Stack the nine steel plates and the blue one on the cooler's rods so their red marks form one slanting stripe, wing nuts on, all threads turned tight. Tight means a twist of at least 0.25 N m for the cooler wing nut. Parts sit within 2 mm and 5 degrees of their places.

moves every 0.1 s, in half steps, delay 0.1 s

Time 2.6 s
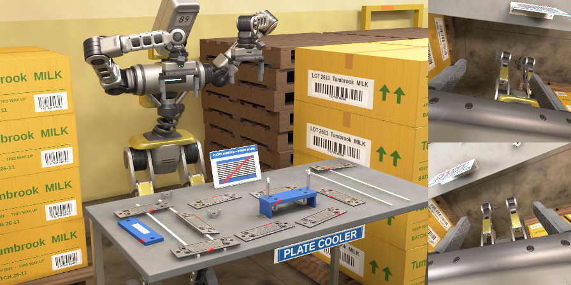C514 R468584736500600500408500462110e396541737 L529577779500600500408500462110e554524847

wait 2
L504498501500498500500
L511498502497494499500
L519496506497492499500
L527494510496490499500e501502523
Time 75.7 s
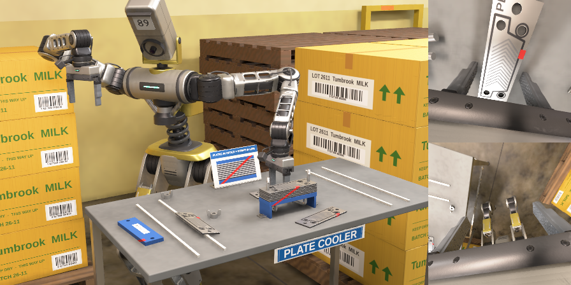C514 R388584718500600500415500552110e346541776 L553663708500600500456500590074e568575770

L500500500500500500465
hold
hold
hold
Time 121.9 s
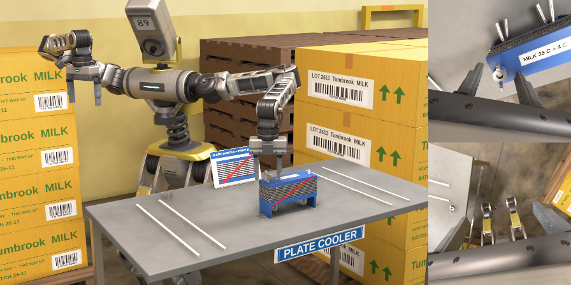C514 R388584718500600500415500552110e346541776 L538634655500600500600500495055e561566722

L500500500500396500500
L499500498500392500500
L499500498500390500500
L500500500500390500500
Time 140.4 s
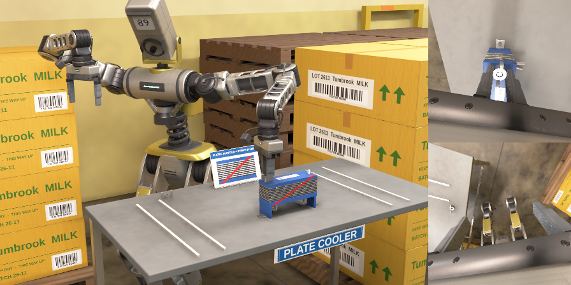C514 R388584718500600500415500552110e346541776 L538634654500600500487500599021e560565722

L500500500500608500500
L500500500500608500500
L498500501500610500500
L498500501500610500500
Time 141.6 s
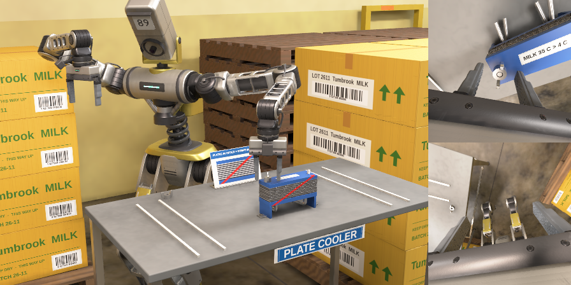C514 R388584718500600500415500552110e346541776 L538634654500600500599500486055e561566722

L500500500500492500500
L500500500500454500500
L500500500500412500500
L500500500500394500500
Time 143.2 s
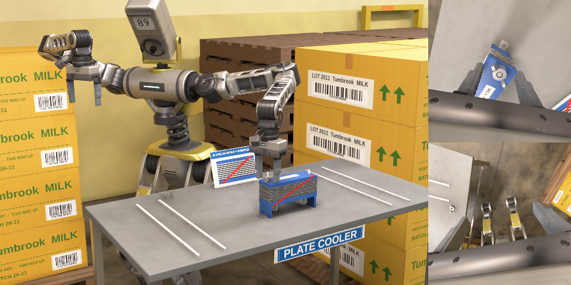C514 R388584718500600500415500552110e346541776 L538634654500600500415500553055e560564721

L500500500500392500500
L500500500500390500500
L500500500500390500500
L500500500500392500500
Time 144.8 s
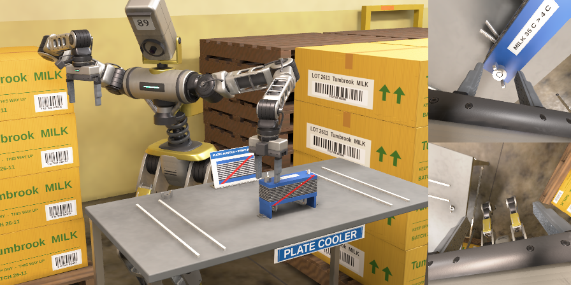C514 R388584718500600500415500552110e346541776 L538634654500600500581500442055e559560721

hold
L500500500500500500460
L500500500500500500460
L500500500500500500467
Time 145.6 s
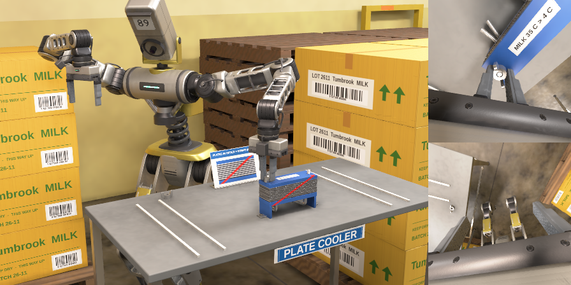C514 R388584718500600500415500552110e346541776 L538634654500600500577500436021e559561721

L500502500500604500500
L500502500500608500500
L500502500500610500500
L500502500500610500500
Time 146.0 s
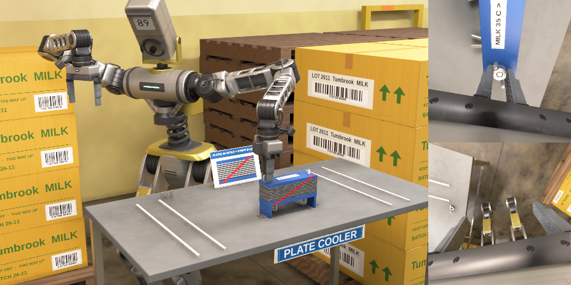C514 R388584718500600500415500552110e346541776 L538634654500600500510500400021e559562721

L500502500500608500500
L500502500500608500500
L500502500500610500500
L499502498500610500500
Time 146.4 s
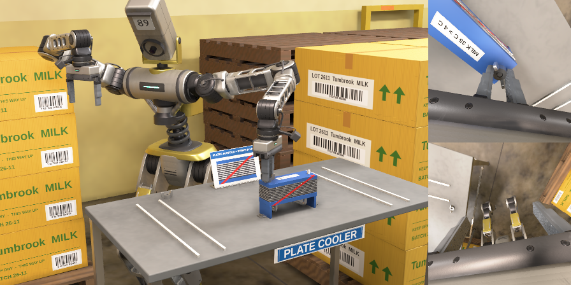C514 R388584718500600500415500552110e346541776 L538634654500600500433500425021e560563721

L499502498500608500500
L500502500500608500500
L500502500500610500500
L500502500500610500500
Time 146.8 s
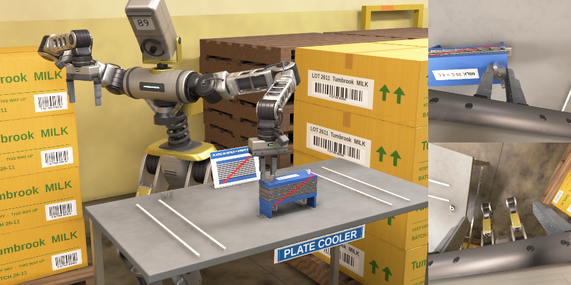C514 R388584718500600500415500552110e346541776 L538634654500600500400500498021e560564721

L499502498500610500500
L499502498500610500500
L499502498500610500500
L500502500500610500500
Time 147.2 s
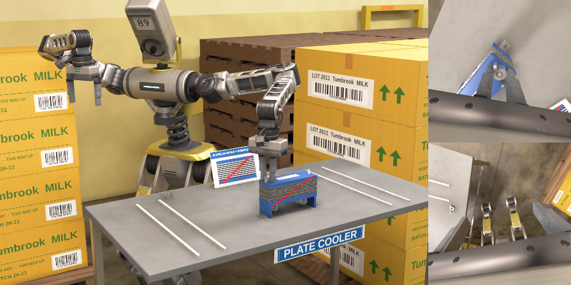C514 R388584718500600500415500552110e346541776 L538634654500600500431500572021e560564722

L500502500500610500500
L500502500500612500500
L499502498500612500500
L500502500500612500500
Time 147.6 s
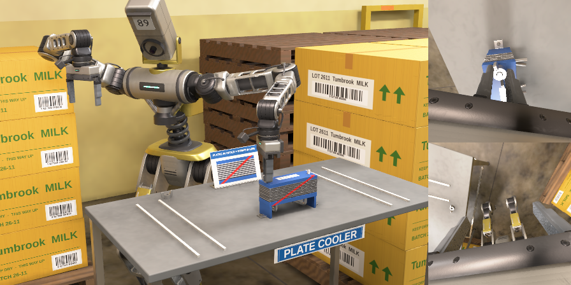C514 R388584718500600500415500552110e346541776 L538634654500600500506500600021e560565722

L500502500500612500500
L500502500500608500500
L500500500500582500500
L500500500500556500500
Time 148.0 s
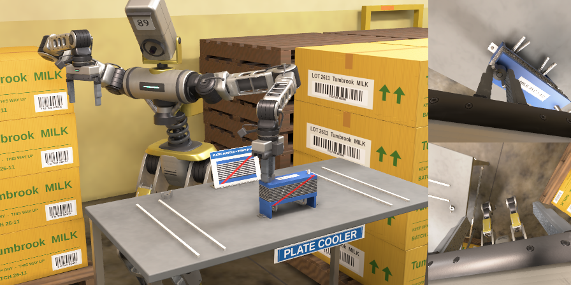C514 R388584718500600500415500552110e346541776 L538634654500600500574500568022e561566722

L500500500500548500500
L500500500500492500500
hold
hold
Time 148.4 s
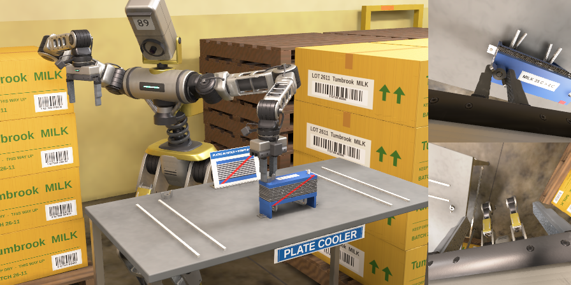C514 R388584718500600500415500552110e346541776 L538635654500600500573500568022e561566722

hold
hold
L500500500499508498533
hold
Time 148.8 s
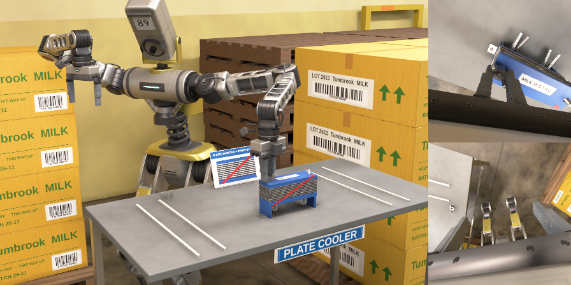C514 R388584718500600500415500552110e346541776 L538635654500600500574500567021e560566721

hold
hold
hold
hold
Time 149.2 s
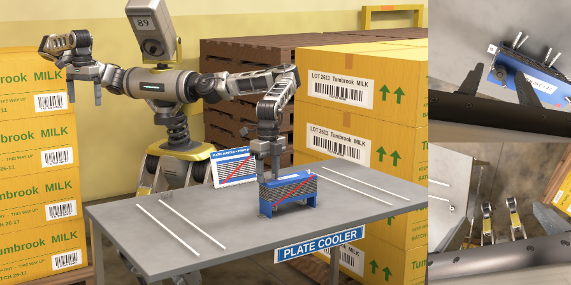C514 R388584718500600500415500552110e346541776 L538634654500600500576500565054e560566721

hold
hold
L502500499
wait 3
L500466500
L500432500500498500500
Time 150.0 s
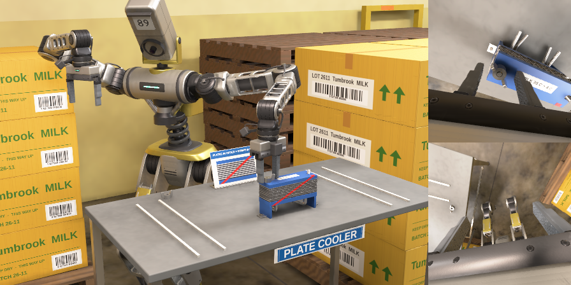C514 R388584718500600500415500552110e346541776 L538634654500600500576499565054e561565722

L498408501498494501500
L491406499498488501493
L463436496500480500500
L430478494503472501500
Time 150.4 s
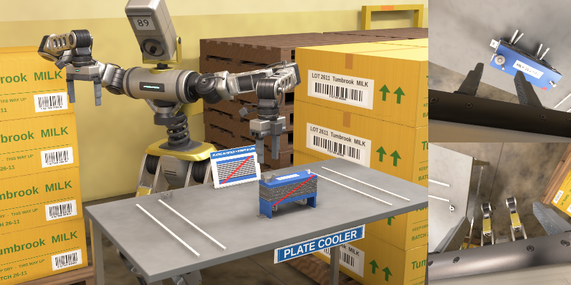C514 R388584718500600500415500552110e346541776 L537614654500600499571501570047e560565722

L413518498503470501500
L406542505500472500500
L405550514500472500500
L403550521500470500500
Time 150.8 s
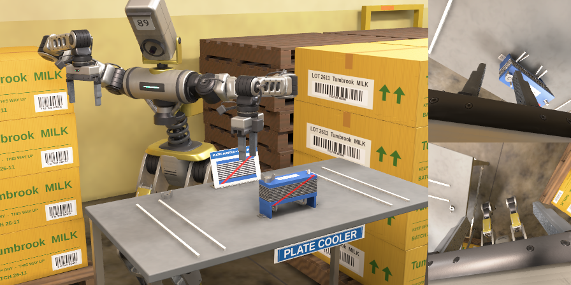C514 R388584718500600500415500552110e346541776 L518619654500600500555500584047e557576713

L407548530500468500500
L409546538500468500500
L414546544500468500500
L415544548499468503500
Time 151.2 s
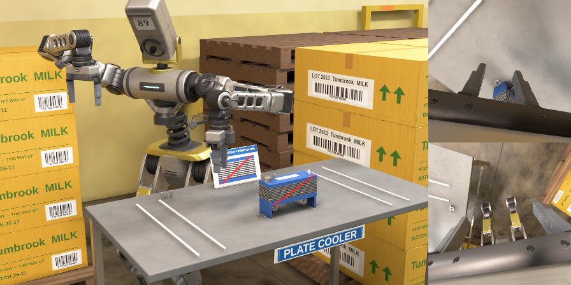C514 R388584718500600500415500552110e346541776 L497630661501600500533500594047e551587706

L418542556501468502500
L422542561500470500500
L422540563500470500500
L423538567501472502500
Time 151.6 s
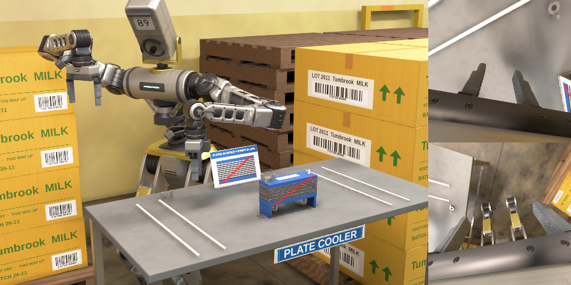C514 R388584718500600500415500552110e346541776 L479639674501600499511501599047e543599701

L429536569500474500500
L432536572500474500500e449542482
L439534568501478502500e454530484
L449532556501482502500e459522486
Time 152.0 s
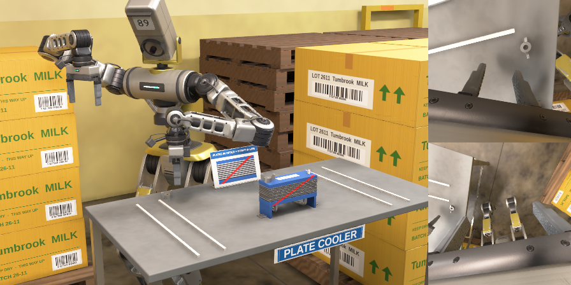C514 R388584718500600500415500552110e346541776 L463647689500600499491501600047e532609697

L467530539500488500500e473512490
L482528521502494499500e486508496
L492518509
hold
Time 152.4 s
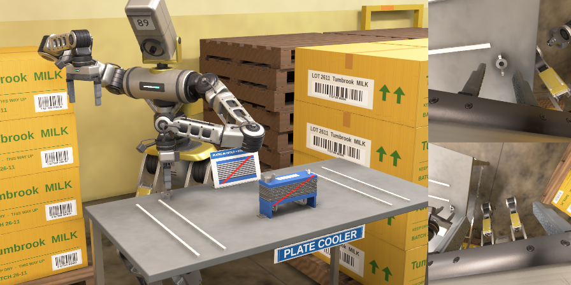C514 R388584718500600500415500552110e346541776 L457653696500600500483500599047e527611696

hold
hold
L500518500
L500536500
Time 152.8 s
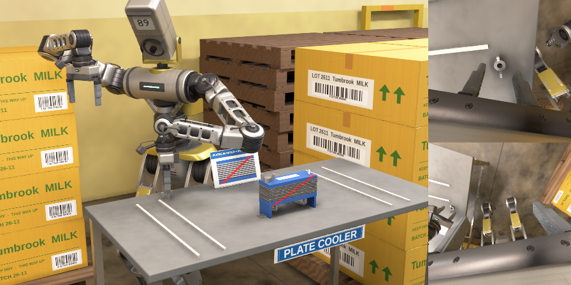C514 R388584718500600500415500552110e346541776 L457655697500600500483500599047e528611696

L501538502
L501530502
L500518500
L500510500
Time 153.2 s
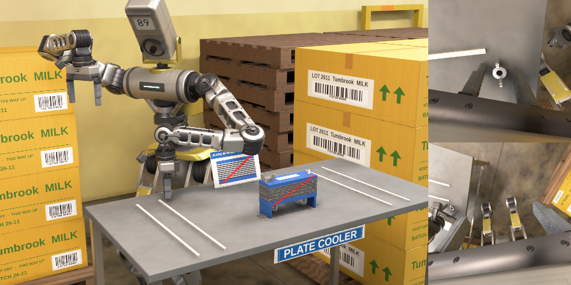C514 R388584718500600500415500552110e346541776 L457662697500600500483500599047e528613698

hold
hold
L500500500498500501460
hold
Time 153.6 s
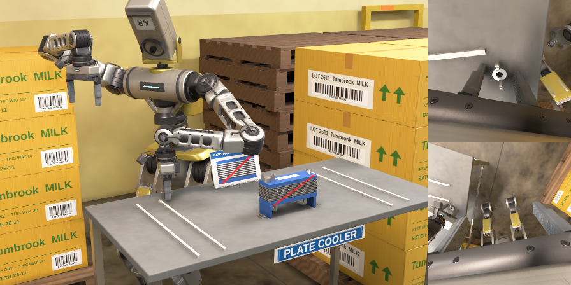C514 R388584718500600500415500552110e346541776 L457662697500600500483500599033e528614698

hold
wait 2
L500492500
L500480500
L499466498
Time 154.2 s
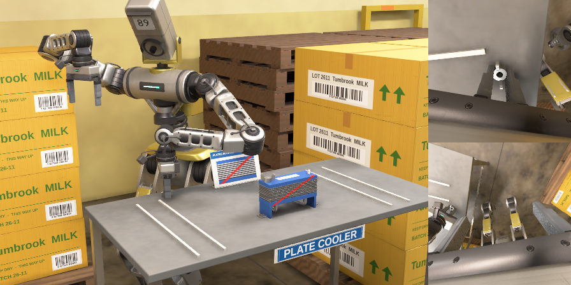C514 R388584718500600500415500552110e346541776 L457661697500600499483501599020e528613698

L500454500
L500452500
L500460500
L500478500
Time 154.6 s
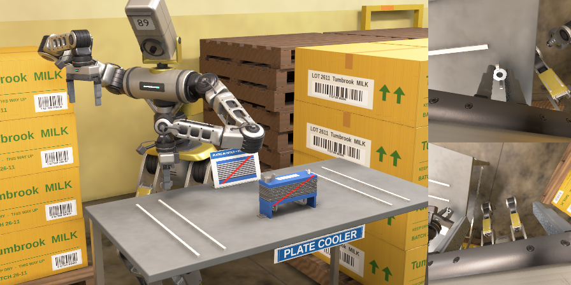C514 R388584718500600500415500552110e346541776 L457652697500600499483501599020e527610696

hold
hold
L523488494500480500500
L551478489500460500500
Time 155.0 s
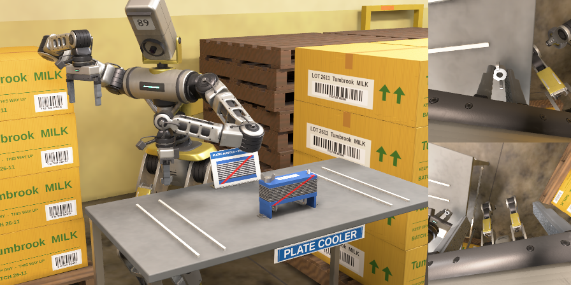C514 R388584718500600500415500552110e346541776 L457650697500600499482501598020e529609696

L569478487503446501500
L575482485502436499500
L574482483500430500500
L573484483500430500500
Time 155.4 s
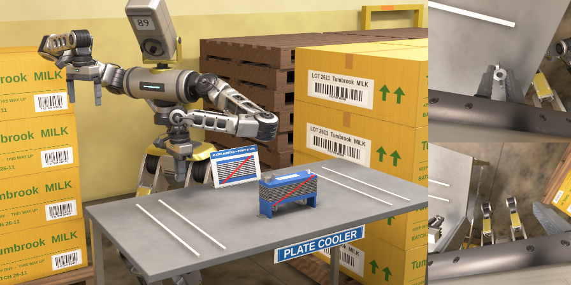C514 R388584718500600500415500552110e346541776 L472645694500600500441500581020e546596703

L569484487500430500500
L567486485500430500500
L565486486500432500500
L563486487500432500500
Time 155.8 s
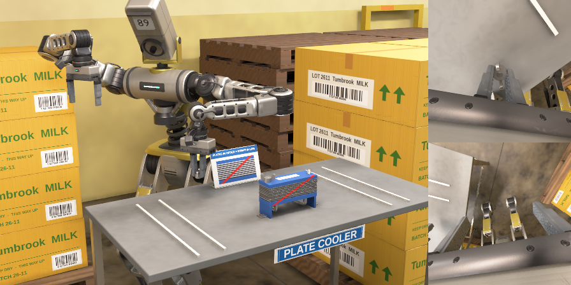C514 R388584718500600500415500552110e346541776 L488642690500600500408500539020e557575713

L561488487500430500500e519422549
L561488487500430500500
L561488487500430500500
L559488488499430498500
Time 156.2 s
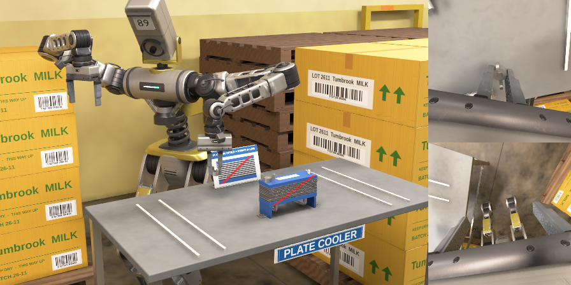C514 R388584718500600500415500552110e346541776 L501639688500600500401500486020e560559724

L559488486499432498500
L559488486500432500500
L559488488500430500500
L557488489500430500500
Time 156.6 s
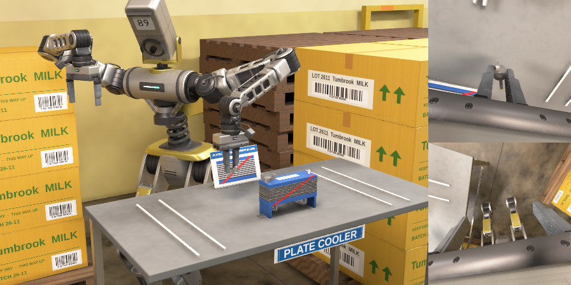C514 R388584718500600500415500552110e346541776 L515636685500600500422500438020e560550733

L557488489500432500500
L559488486500432500500
L561488487500430500500
L559488488500430500500
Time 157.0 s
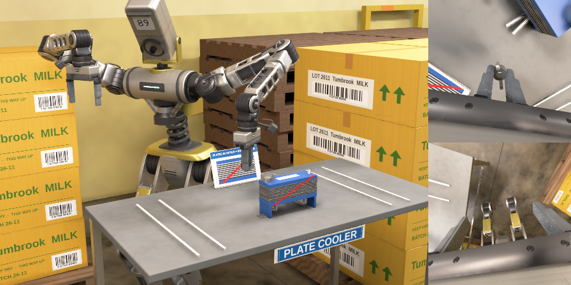C514 R388584718500600500415500552110e346541776 L528634682500600500465500406020e560545738

L559488488499432498500
L563488487499432498500
L565486486500432500500
L565486486500430500500
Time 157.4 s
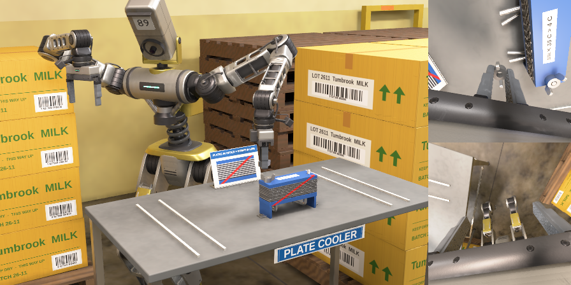C514 R388584718500600500415500552110e346541776 L541631680500600500518500402020e558542741

L565488486500430500500
L568488487500432500500
L571490486500432500500
L571492486499432498500
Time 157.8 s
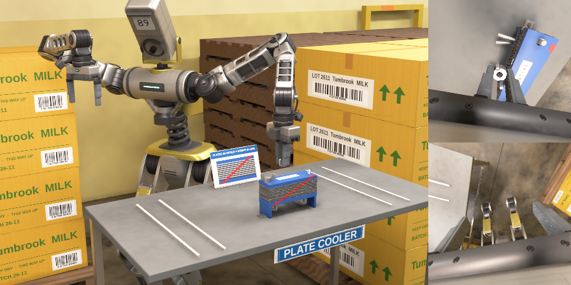C514 R388584718500600500415500552110e346541776 L556628677500600500565500424020e558541741

L567492485499440498500
L559494486500450500500
L543506489500466500500
L528516495499482498500
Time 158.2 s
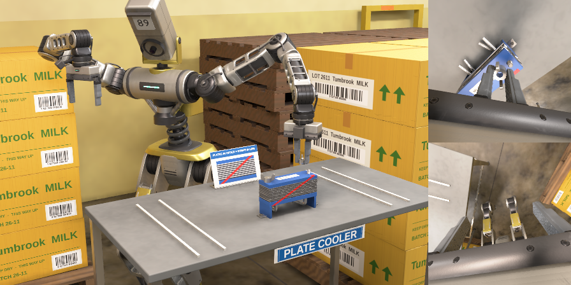C514 R388584718500600500415500552110e346541776 L570627674500600500591500459020e558542738

L512512498499492498500
L502504499
hold
hold
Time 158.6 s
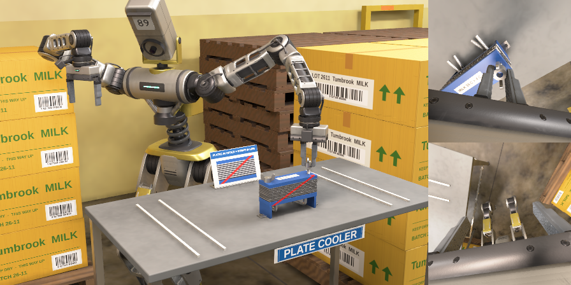C514 R388584718500600500415500552110e346541776 L573629673501600500593499464020e558543737

L500504500501490502500
L500508500501478502500
L500510500500474500500
L500512500500474500500
